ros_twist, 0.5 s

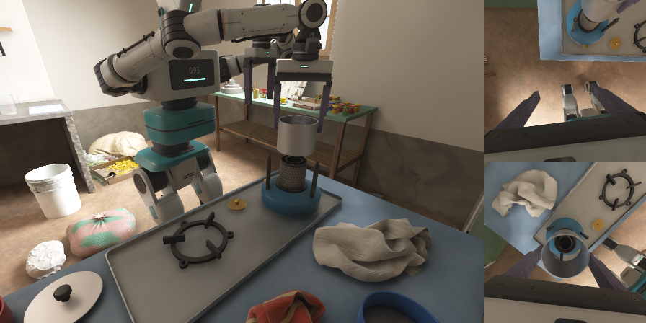R 571 -5 246, 0 0 -100, -91 -42 0, 105. L 350 127 278, 0 0 -100, 0 -100 0, 128. Camera 834 -571 422, -57 70 -43, 78 63 0

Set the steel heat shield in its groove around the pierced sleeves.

right_twist: {linear: {x: 0.000, y: -0.001, z: -0.141}, angular: {x: 0.00, y: 0.00, z: 0.00}}
right_gripper: {position: 0.095}
left_twist: {linear: {x: 0.000, y: 0.000, z: 0.000}, angular: {x: 0.00, y: 0.00, z: 0.00}}
left_gripper: {position: 0.128}
